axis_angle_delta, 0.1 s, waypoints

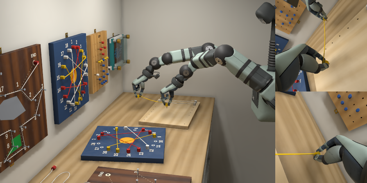R 720 -211 909, 1 0 -100, 98 20 1, 2, tips 12 29 105, 14 49 106, 5 38 52, -8 36 47. L 557 -85 905, 0 0 -100, -100 7 0, 2, tips 12 -29 105, 13 -50 105, 6 -37 53, -8 -36 46. Base. Camera 511 1728 1482, 10 -96 -27, -99 -11 -1

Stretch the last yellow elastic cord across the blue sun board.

right position: 0.0 0.2 0.1; rotation: -0.55 0.61 0.57 0.4; gripper: 0.0; thumb: 0.3 1.6 -0.5; index: 0.2 -1.6 -0.6; middle: 0.0 0.0 0.0; ring: 0.0 -0.1 0.1
left position: 0.0 0.2 0.1; rotation: -0.14 0.22 0.97 0.3; gripper: 0.0; thumb: 0.2 -1.4 -0.5; index: 0.2 1.2 -0.5; middle: 0.0 0.0 0.1; ring: 0.0 0.1 0.1
base: 1.7 5.0 6.2
